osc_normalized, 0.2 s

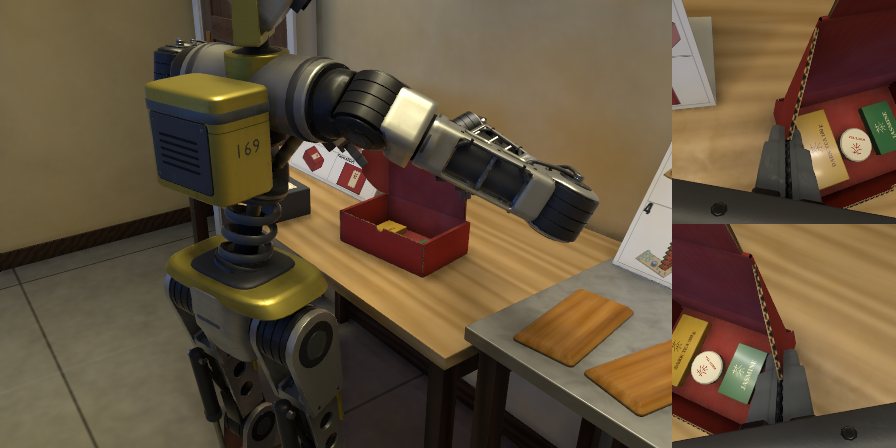R 451 -165 974, 56 24 -79, 43 -90 3, 2. L 472 129 975, 52 -32 -79, -55 -83 -2, 2. Base. Camera -640 -742 1461, 69 59 -42, 65 -76 -1

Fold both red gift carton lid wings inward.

[-0.048, 0.076, -0.017, 0.024, -0.073, -0.315, 1.00, -0.056, -0.069, -0.016, -0.037, -0.074, 0.315, 1.00, 0.000, 0.000, 0.000]
